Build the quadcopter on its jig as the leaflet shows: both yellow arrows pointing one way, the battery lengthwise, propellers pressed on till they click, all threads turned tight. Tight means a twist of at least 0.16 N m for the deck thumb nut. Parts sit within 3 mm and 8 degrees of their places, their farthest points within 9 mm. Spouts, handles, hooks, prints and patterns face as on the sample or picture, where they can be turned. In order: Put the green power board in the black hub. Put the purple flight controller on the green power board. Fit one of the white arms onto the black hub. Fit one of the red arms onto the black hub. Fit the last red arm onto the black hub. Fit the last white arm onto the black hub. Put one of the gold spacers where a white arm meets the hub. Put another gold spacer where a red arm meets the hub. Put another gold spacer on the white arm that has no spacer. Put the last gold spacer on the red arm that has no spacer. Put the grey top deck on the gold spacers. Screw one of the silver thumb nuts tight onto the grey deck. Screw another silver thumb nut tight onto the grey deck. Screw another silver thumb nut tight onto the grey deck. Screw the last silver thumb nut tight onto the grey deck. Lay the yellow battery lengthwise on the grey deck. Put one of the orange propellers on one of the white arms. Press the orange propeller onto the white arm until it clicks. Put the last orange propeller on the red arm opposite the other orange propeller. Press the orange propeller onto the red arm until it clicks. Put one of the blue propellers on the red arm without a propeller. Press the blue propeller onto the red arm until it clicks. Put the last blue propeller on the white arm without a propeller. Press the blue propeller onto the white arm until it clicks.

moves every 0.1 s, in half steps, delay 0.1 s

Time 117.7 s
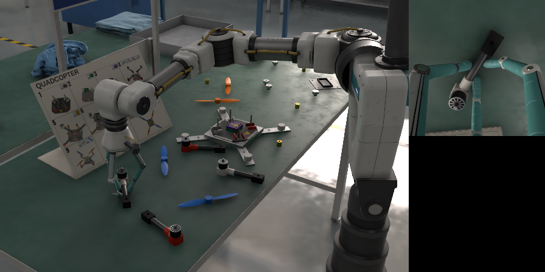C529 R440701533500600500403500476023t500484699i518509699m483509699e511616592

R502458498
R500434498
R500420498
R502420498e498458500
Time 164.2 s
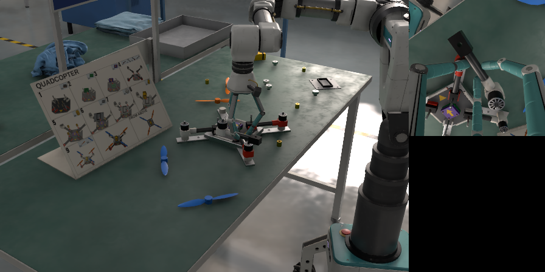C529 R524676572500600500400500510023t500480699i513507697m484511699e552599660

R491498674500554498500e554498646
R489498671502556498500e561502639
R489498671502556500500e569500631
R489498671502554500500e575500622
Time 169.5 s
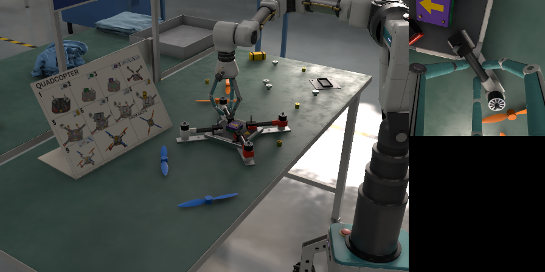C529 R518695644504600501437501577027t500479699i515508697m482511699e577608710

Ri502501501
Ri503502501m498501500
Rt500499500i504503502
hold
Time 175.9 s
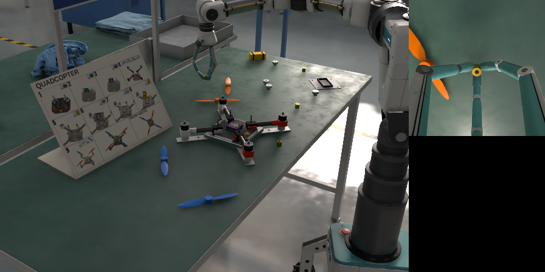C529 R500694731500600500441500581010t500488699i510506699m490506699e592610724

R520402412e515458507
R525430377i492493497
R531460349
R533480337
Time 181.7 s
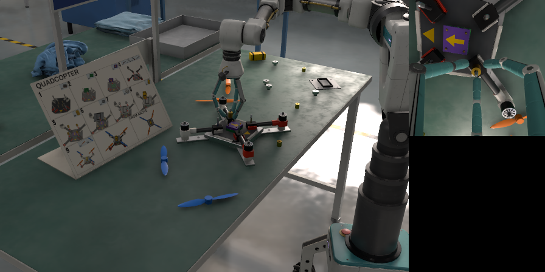C529 R520690632500600500441500581031t500478700i517510699m480512699e573606706

hold
hold
hold
R500490498
R500480498
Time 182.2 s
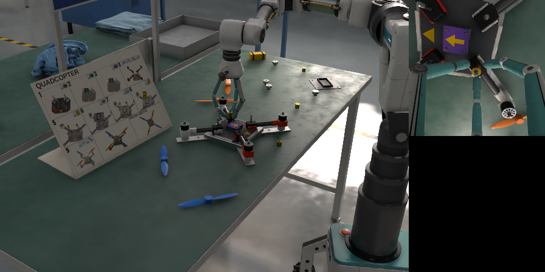C529 R520690632500600500441500581028t500480700i517510699m481511699e573606706

R500458498
R503440496
R512434490e505464503
R525440479500498500500
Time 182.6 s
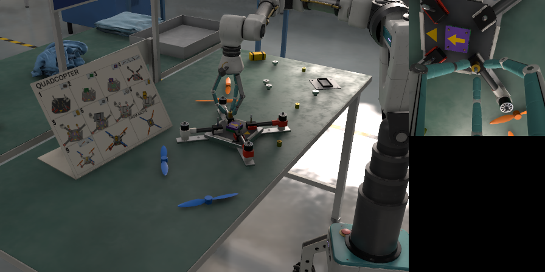C529 R520685632500600500441500581028t500480700i517510699m481511699e573604706

R552462457500494500500
R579480434500490500500
R603492415500486500500
R615496405500486500500e479492473
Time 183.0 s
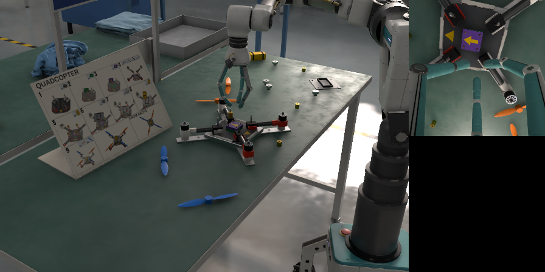C529 R526677626500600500439500579028t500480700i517510699m481511699e573599705

R620502400500484500500e471492461
R620512400500484498500
R611532408500486498500
R596546422500488498500
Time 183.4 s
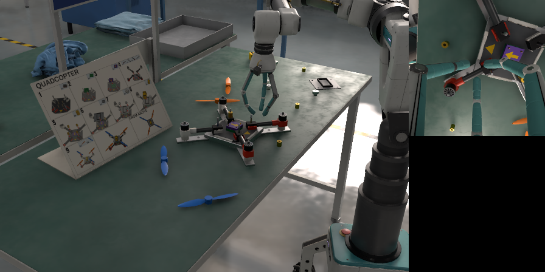C529 R545678611499600500432499574028t500480700i517510699m481511699e568598699

R566546446
R541532468498496500500
R519516486
hold
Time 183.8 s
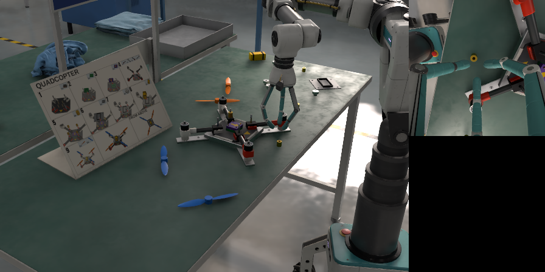C529 R558685600500600500429499570028t500480700i517510699m481511699e562602691

hold
hold
hold
hold
R500504498t500499500i502501500
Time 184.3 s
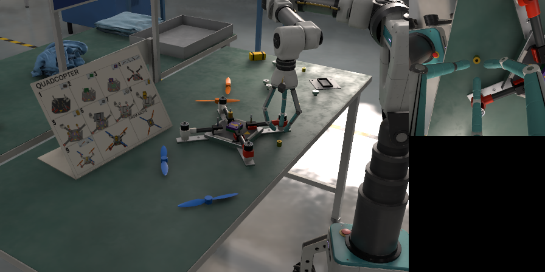C529 R559686600500600500428500570028t500480700i517510699m481511699e562603691

R500512498
R502530498t500499500
R503546496
R503556496
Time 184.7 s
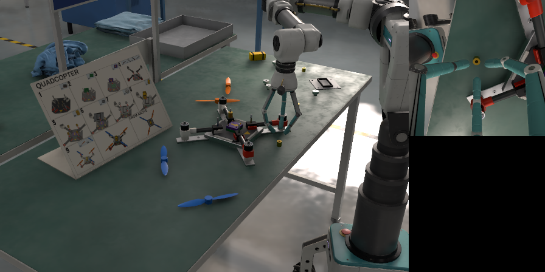C529 R559689600500600500428500570030t500479700i519511699m481511699e562604691

R501558496
R500548498
R502538498e500520498
R502522498
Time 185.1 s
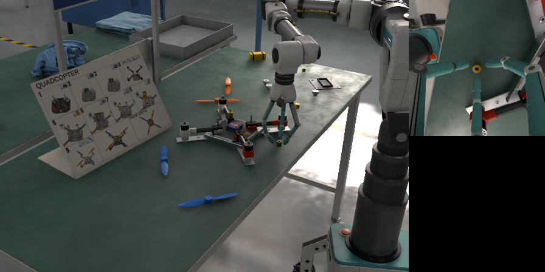C529 R559698600500600500428500570031t500479700i519511699m481511699e562611690

R502512498
hold
hold
hold
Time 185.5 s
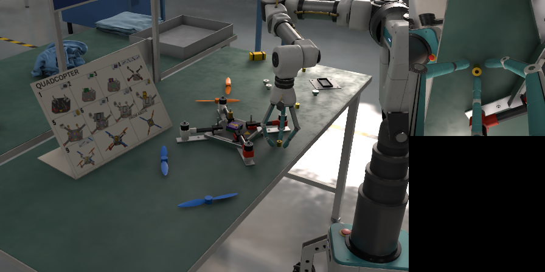C529 R559700600500600500428500570031t500479700i519511699m481511699e562612690

Rt500503500i498499500m501499500
Rt500505500i496498500m503498500
Rt500505500i496498500
Rt500505500i496498500m503498500
Rt500505500i496497500m503498500
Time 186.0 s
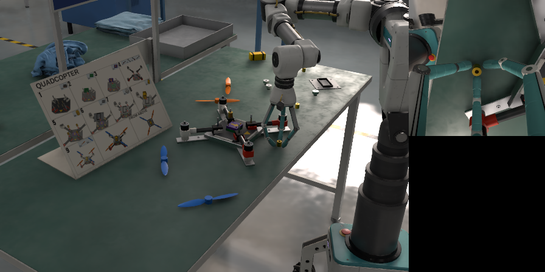C529 R559700600500600500428500570022t500484700i515509699m484509699e562612690

Rt500505500i496497500m503498500
Rt500505500i496498500m503498500
Rt500505500i496498500m503498501
Rt500501500i499499500m500501500
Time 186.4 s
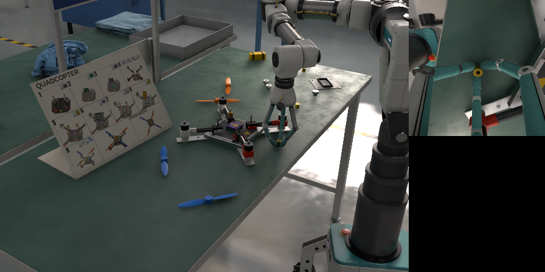C529 R559700600500600500428500570013t500490700i511507700m487507699e562612690

Rt500504498i494496498m505497498
Rt500508496i489493495m511494495
Rt500506498i492495497m507496498
hold
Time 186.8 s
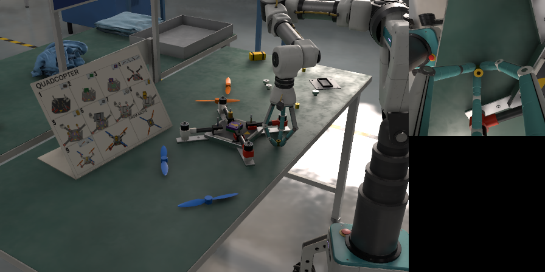C529 R559700600500600500428500570010t500491699i511506699m488507699e562612690

Rt500504499m507496498
Ri493496497
hold
hold
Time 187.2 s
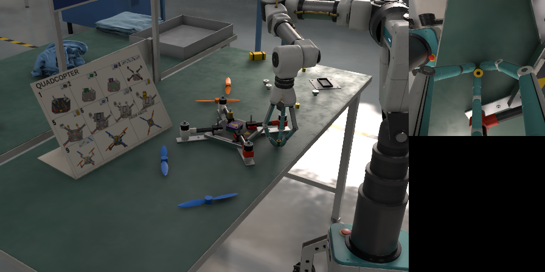C529 R559700600500600500428500570011t500491699i511506699m488507699e562612690

R500490498
R500476498
R500442498
R500412498
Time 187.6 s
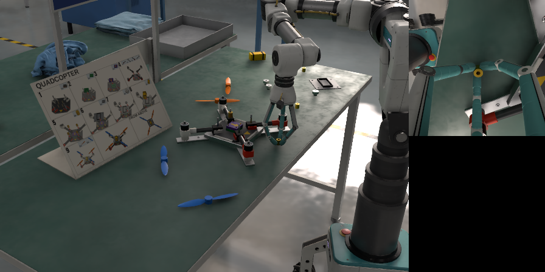C529 R559698600500600500428500570011t500491699i511506699m488507699e562611690

R495394505
R482396517
R452422543
R422452570
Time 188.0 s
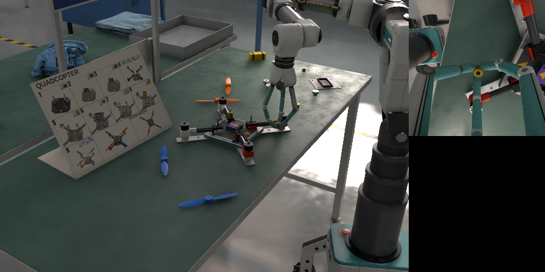C529 R557682601499600499428500570011t500491699i511506699m488507699e563602692

R402478588e546490565
R400490590
R424496570
R452498543502500500500
